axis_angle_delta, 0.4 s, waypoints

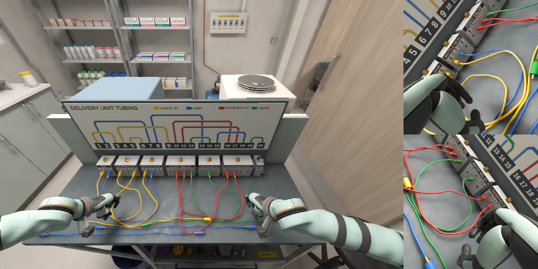R 343 -186 66, 0 1 -100, 95 32 0, 6, tips 14 26 91, 15 53 91, 5 36 62. L 341 333 65, -2 0 -100, -95 30 2, 7, tips 15 -26 90, 15 -53 92, 5 -37 62. Base. Head 0 38. Camera 92 0 642, 77 0 -64, 0 -100 0

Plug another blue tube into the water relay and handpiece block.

right position: -3.7 -0.8 -0.8; rotation: -0.03 0.01 -1.00 16.6; gripper: 0.6; thumb: 0.0 0.0 0.0; index: 0.0 0.0 0.0; middle: 0.0 0.0 0.0
left position: -3.8 6.1 -0.9; rotation: -0.02 -0.06 1.00 17.0; gripper: 0.7; thumb: 0.0 0.0 0.0; index: 0.0 0.0 0.0; middle: 0.0 0.0 0.1
base: 0.0 0.0 0.0
head: 0.0 -0.1
